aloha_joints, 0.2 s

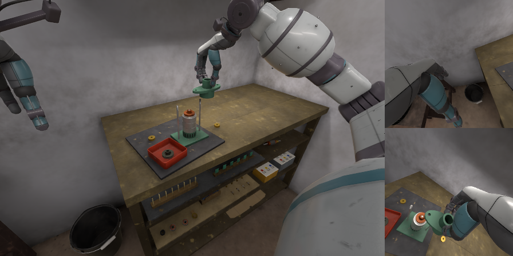R joints 0 83 68 112 76 -88 30, 585 -618 267, 2 -1 -100, 96 -28 2, 30, tips 21 28 153, 35 79 154, 9 77 154. L joints 141 20 -80 103 70 -96 81, 722 -110 282, 0 0 -100, -100 0 0, 119, tips 22 14 152, 30 -130 154, 6 -130 154. Torso joints 278. Camera 234 -71 449, 52 -67 -53, -79 -61 0
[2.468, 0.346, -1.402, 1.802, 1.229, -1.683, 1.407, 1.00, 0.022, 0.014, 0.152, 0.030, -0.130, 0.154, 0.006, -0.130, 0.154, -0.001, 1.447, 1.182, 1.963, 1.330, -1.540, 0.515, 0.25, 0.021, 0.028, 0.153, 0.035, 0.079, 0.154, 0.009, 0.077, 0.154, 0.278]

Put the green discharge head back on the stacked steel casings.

[2.468, 0.346, -1.402, 1.803, 1.229, -1.683, 1.407, 1.00, 0.022, 0.014, 0.152, 0.030, -0.130, 0.154, 0.006, -0.130, 0.154, -0.010, 1.520, 1.140, 1.981, 1.338, -1.497, 0.603, 0.13, 0.024, 0.059, 0.144, 0.032, 0.063, 0.149, 0.008, 0.064, 0.148, 0.278]
